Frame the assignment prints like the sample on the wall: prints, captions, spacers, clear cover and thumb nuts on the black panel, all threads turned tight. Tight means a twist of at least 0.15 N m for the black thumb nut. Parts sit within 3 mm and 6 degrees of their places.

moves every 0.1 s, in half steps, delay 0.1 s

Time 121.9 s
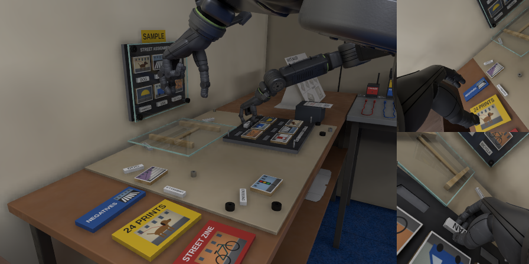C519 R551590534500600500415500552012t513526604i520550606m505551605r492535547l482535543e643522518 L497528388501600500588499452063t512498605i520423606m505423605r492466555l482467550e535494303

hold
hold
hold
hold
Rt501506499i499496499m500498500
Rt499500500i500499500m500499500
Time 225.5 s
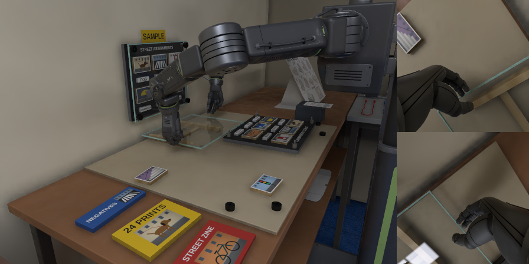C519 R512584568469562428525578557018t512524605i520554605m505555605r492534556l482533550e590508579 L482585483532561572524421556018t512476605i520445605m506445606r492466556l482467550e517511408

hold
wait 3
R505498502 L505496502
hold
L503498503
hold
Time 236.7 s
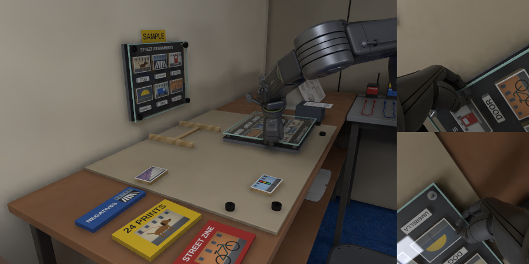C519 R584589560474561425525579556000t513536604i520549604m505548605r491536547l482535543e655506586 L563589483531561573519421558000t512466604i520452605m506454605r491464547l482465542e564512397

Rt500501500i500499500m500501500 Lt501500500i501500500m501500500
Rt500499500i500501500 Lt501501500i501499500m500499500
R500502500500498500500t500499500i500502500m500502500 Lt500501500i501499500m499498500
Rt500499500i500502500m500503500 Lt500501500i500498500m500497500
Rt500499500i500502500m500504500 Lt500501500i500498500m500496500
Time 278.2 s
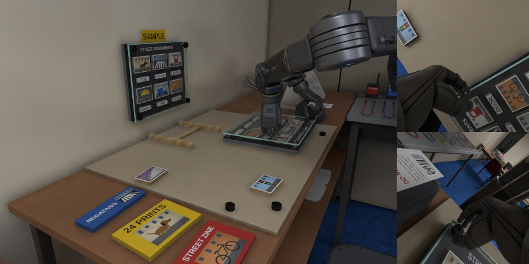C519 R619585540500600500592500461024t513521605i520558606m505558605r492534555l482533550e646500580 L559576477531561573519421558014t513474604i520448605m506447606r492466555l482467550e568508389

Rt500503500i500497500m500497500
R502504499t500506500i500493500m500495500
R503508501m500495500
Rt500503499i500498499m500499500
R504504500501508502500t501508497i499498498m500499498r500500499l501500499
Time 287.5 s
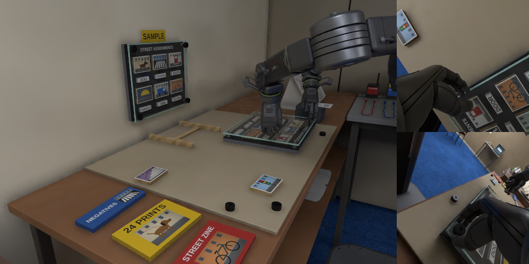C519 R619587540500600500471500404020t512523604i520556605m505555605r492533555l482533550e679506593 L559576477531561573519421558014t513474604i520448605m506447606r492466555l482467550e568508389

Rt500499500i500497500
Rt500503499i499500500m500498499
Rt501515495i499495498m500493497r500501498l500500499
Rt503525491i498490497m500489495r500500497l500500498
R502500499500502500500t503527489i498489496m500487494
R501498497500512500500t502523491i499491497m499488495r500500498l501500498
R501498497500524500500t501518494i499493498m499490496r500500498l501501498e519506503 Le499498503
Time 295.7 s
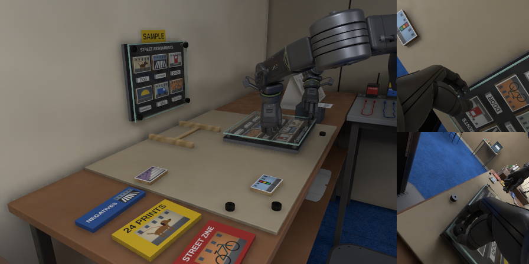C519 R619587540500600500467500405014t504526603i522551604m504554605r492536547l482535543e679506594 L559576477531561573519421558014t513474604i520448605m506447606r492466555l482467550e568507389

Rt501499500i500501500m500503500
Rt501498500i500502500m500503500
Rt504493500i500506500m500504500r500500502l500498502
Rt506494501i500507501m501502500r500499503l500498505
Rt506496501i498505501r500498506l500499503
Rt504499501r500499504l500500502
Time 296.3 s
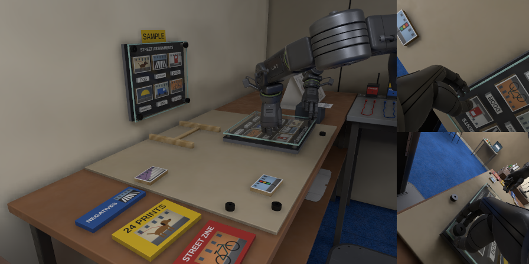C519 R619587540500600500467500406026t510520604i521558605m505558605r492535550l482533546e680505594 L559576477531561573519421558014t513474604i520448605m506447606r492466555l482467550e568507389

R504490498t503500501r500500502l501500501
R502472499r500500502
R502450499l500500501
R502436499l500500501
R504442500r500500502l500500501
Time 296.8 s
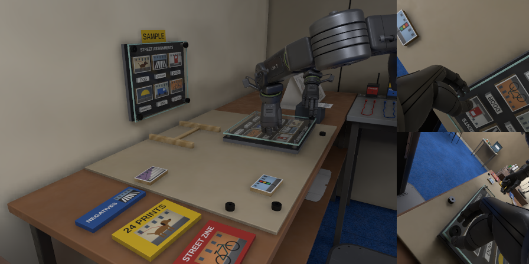C519 R619580540500600500467500406026t512520605i520559605m505558605r492534554l482533547e682503594 L559576477531561573519421558014t513474604i520448605m506447606r492466555l482467550e568507389

R504460498l500500501
Rl500500501
R502494499l500500501
Rl500500501
hold
Rl501500501 B500501501
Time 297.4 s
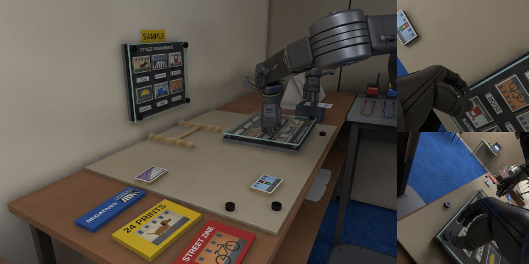C519 R619576540500600500467500406026t512520605i520559605m505558605r492534555l482533549e684501594 L559576477531561573519421558014t513474604i520448605m506447606r492466555l482467550e568507389

B500506510
B500514527
B500523545
B500530557
B500533560
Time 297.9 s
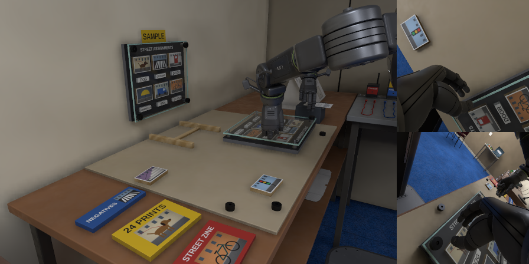C519 R609576528500600500476500403026t512520605i520559605m505558605r492534555l482533550e663501586 L555576460524561576513421560014t513474604i520448605m506447606r492466555l482467550e573507369

B500530556
B500524544
B500514527
hold
hold
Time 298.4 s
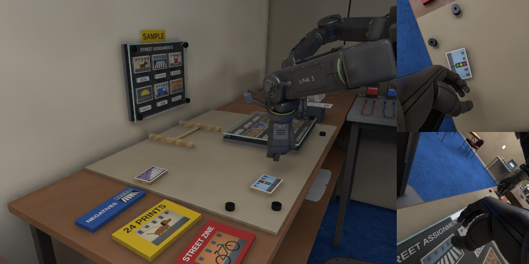C519 R592575504501600501492501400026t512520605i520559605m505558605r492534555l482533550e642501574 L550576428511560579503420560014t513474604i520448605m506447606r492466555l482467550e582507347

hold
hold
hold
hold
hold
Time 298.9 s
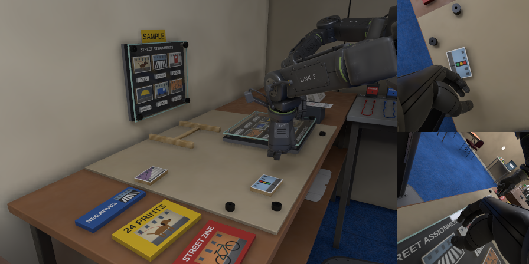C519 R593576505500600500492500400026t512520605i520559605m505558605r492534555l482533550e642501574 L551576430511561579504421561014t513474604i520448605m506447606r492466555l482467550e582507347

hold
R526502508500476500500t500499500i500502501m500502501
R548504514500452500500t500498499i500502500m500503500
R567506518500432500500t500498500i500502500m500503500
R573508522500426500500e508506503
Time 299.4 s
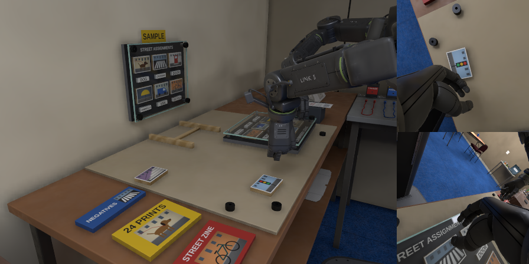C519 R597576507500600501507500400029t512519604i520560605m505560605r492534555l482533550e643503575 L551576430511561579504421561014t513474604i520448605m506447606r492466555l482467550e582507347

R576512523500424500500
R576516523500422500500
R576522523499422498500
R574528524499424498500
R566540521499432498500
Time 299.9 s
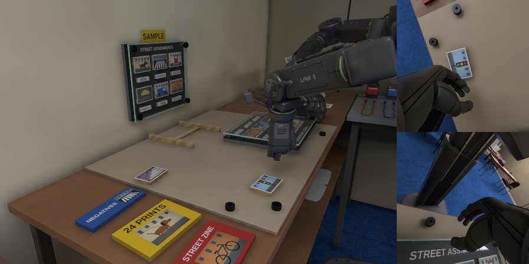C519 R612579511500600500557500418031t512518605i520561605m505561605r492534555l482533550e644505575 L551576430511561579504421561014t513474604i520448605m506447606r492466555l482467550e581507347

R553548516500444500500e479518492
R535540510500464500500e479510492
Re487504495
hold
hold
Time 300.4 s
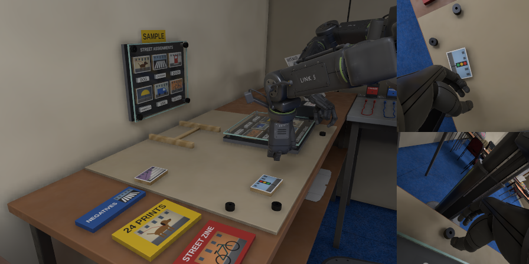C519 R620587514500600500579500438031t512518605i520561605m505561605r492534555l482533550e642507574 L551576430511561579504421561014t513474604i520448605m506447606r492466555l482467550e582507347

hold
R504524498
R505546496
R505552496
R504540498t500504500i500497500m500498500
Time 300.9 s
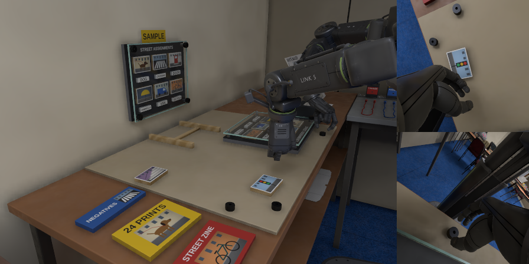C519 R620592514500600500579500438031t512518605i520561605m505561605r492534555l482533550e640509573 L551576430511561579504421561014t513474604i520448605m506447606r492466555l482467550e582507347

R504522498t500506500i500491500m500492500
Rt500506500i500494500m500490500
Rt500505500i500494500m500495500
Rt500505500i500496500m500496500
Rt500502500i500499500m500499500
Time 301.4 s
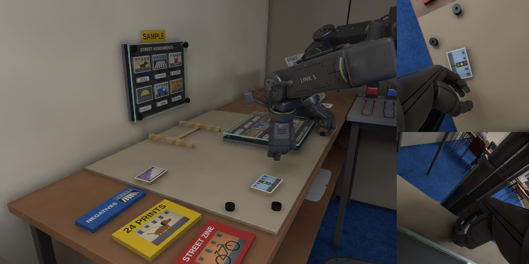C519 R621595513500600500579500438017t512524605i520553606m505553605r492534555l482533550e639511573 L551576430511561579504421561014t513474604i520448605m506447606r492466555l482467550e582507347

Rt501506498i499497499m500497499r500500499l500500499
Rt501509497i499496498m500496498r500500497l500500498
R503498501
R503484501t501510497i499494498m500494498l501500498
R502464504500502500500r500500498l501500498
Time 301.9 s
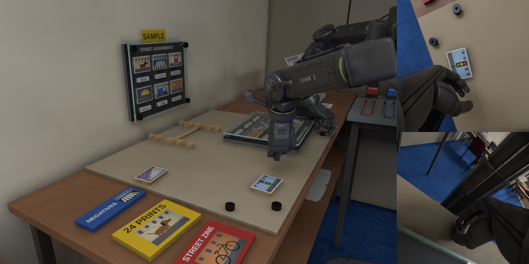C519 R621595514500600500579500438015t513525604i520553605m505552605r492534553l482533548e640511573 L551576430511561579504421561014t513474604i520448605m506447606r492466555l482467550e582507347

R503442512500520500500r500500498
R506430524500540500500r500500498l500500498
R518432531500562500500t501511497r500500498l500500498
R526440539500574500500t501512497i499493499m500494498r500500498
R515452548500582500500r500500498l500501498
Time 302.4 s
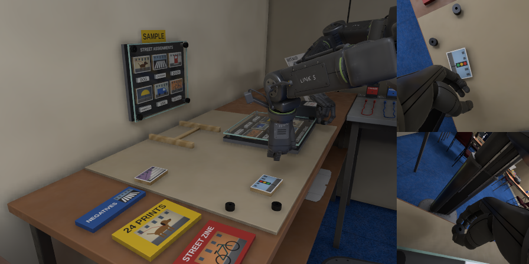C519 R623582518500600500558500419015t513525604i520553605m505552605r492534550l482533545e657506578 L551576430511560579504420561014t513474604i520448605m506447606r492466555l482467550e582507347

R490460561499584498500i499493498r500501498
R457470574499578498500
R427476586499570498500
R407482590500558500500
R398486590502550499500t501513496r499501499l500501499
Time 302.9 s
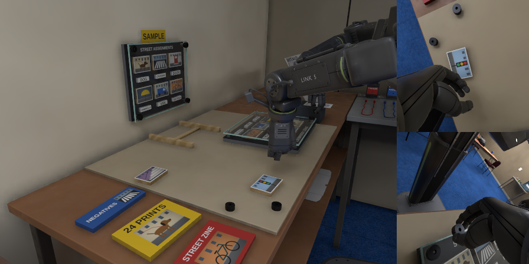C519 R614576533501600499509499400015t512525605i520552605m505551605r492535548l482534543e673506579 L551576430511561579504421561014t513474604i520448605m506447606r492466555l482467550e581507347

R392490588503544501500e451488504
R392492586503540501500e438488499
R389494585501538502500e430486496
R388494583501536502500e423490495
R388496583501534502500e417494491
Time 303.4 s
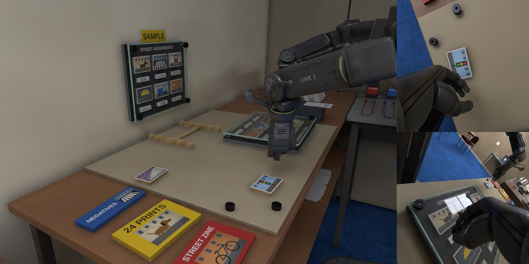C519 R592575551501600499480499402014t512525604i520552605m505551605r491536547l482535543e662504579 L551576430511561579504421561014t513474604i520448605m506447606r492466555l482467550e581507347

R389498580503534501500
R396502575503532501500
R408506568503530503500
R426512555503526503500
R444518542503522501500
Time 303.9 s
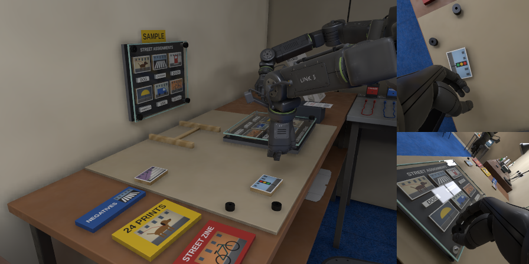C519 R572575566501600499459499409014t512525604i520552605m505551605r491536547l482535543e646506576 L551576430511561579504421561014t513474604i520448605m506447606r492466555l482467550e582507347

R468516525503514501500
hold
hold
hold
hold
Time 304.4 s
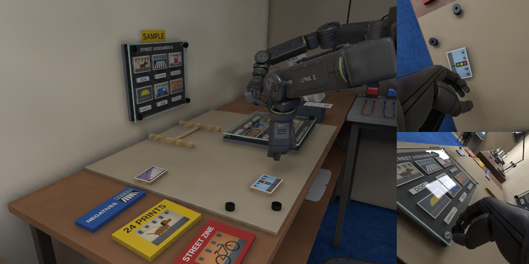C519 R567577570500600500453500412014t512525604i520552605m505551605r491536547l482535543e643507575 L551576430511561579504421561014t513474604i520448605m506447606r492466555l482467550e582507347

hold
hold
R501500497
hold
R501500497
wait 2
R498516496
R497530497
R497536497
R499530498
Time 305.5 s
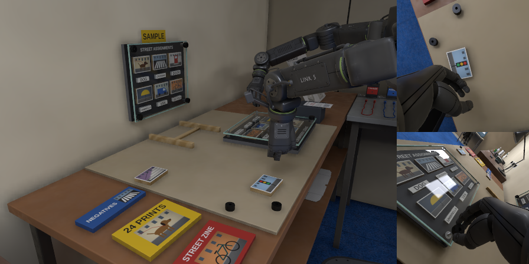C519 R567581569500600500453500412014t512525604i520552605m505551605r491536547l482535543e641510574 L551576430511561579504421561014t513474604i520448605m506447606r492466555l482467550e582507347

R501522497
R501516497
R502514499
R502512499
R502512499
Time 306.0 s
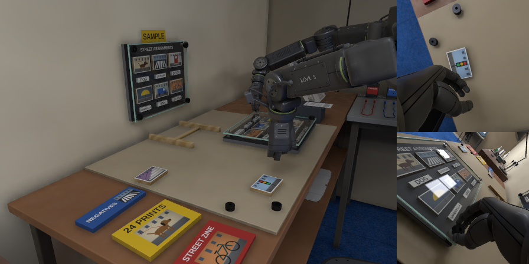C519 R567585569500600500453500412014t512525604i520552605m505551605r491536547l482535543e640512573 L551576430511561579504421561014t513474604i520448605m506447606r492466555l482467550e582507347

hold
R501502497
hold
hold
R502502499500542500500t502518495i499492498m499493497
R502502499500582500500t502519494
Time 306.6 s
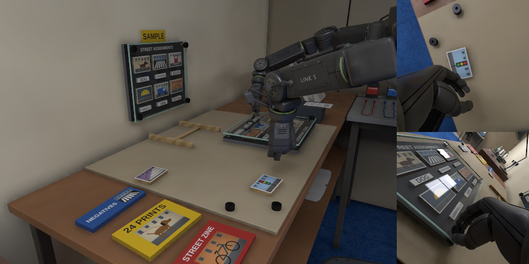C519 R567586569500600500453500412014t512524604i520552605m505550605r491536547l482535543e641512574 L551576430511561579504421561014t513474604i520448605m506447606r492466555l482467550e582507347

R503502501500612500500
R504502500501620502500i499492497m500493497
R504502500499610503500e543464513
R504502498498596505500e530474508
R503502497495584504500e524494505 Le499500503
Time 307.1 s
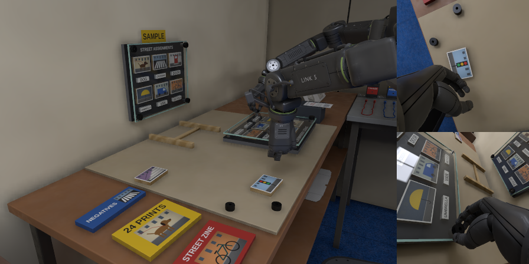C519 R567586570502600502406502466013t512526604i521552605m505551605r491536547l482535543e652505577 L551576429511560579504420561014t513474604i520448605m506447606r492466555l482467550e582507347

R503502497497580503500
R503502497499590503500
R503502497501602502500
R504500498502618504500
R502500499502628505500t505516495i498491497m500489496
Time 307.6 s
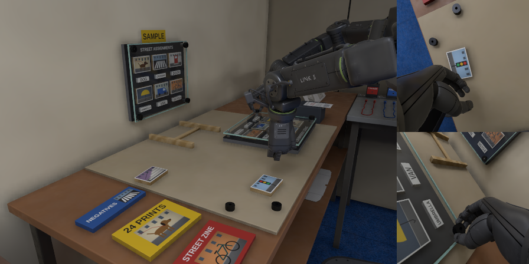C519 R567586569502600499404502527013t510527604i521552605m505552605r491536547l482535543e654507578 L551576430511561579504421561014t513474604i520448605m506447606r492466555l482467550e582507347

R502500499502634504500
R502500499502636504500e414518475
R503502497503636501500e397500465
R502502495502628499500t503513496i498493498m500493497e380474453
R502498495504594498500t501504499i499497499m500498499e405462459 Le497500503
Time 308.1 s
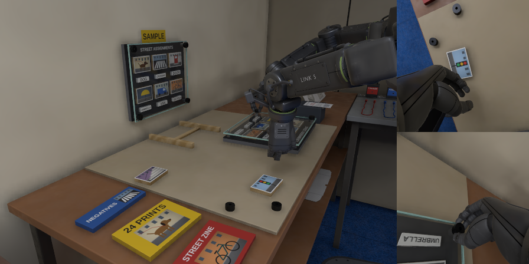C519 R567586569500600499463501593013t512526604i521552605m505551605r491536547l482535543e638509573 L551576430511561579504421561014t513474604i520448605m506447606r492466555l482467550e581507347

R502496495502546499500t500499500i500501500m500501500
R501494497503480501500t500498500i500501500m500501500e498474501 Le498504501
R502492499501426502500t500498500i500501500m500501500
R504494498500388500500t500497500i500502500m500501500e582496536
R504496498500372500500t500495500i500505500m500506500r500500501l500499501
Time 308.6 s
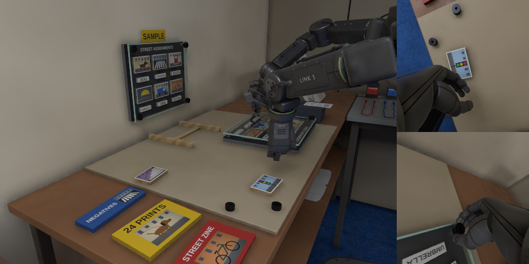C519 R567585569500600500468500595018t511524604i521555605m505555606r491536547l482535543e638504573 L551576430511561579504421561014t513474604i520448605m506447606r492466555l482467550e582507347

R504498498500368500500t501493500i500507500m500508499r500499504e600516532 Le499502503
R503496501501368502500t501495500i499505500m500507499r500499503l500499503
R504498500501372502500m500503500r500499505e571510516
R503496501499378503500l501499505
R502496504500394504500m500499500r500499504e523502503
